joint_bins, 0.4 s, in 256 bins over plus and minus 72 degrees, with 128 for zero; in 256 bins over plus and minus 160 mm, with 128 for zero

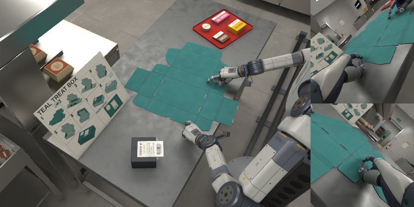R joints -8 38 -34 105 -5 -31 40, 438 -194 828, 23 7 -97, 93 27 24, 0, tips 33 78 94, 30 116 115, 5 40 64, -10 37 59, -22 37 54. L joints 19 55 -73 104 -22 -25 76, 423 185 830, 21 -12 -97, -85 47 -24, 0, tips 33 -78 95, 31 -116 118, 6 -40 64, -10 -37 59, -22 -37 55. Torso joints 862. Base. Camera 224 826 2010, 31 -49 -81, -85 -53 0

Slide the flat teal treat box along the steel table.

115 130 130 137 121 130 129 0 128 128 128 128 124 131 128 128 128 128 128 128 128 128 128 123 137 129 129 121 145 126 1 128 128 128 127 131 129 128 128 128 128 128 128 128 128 128 128 128 128 128
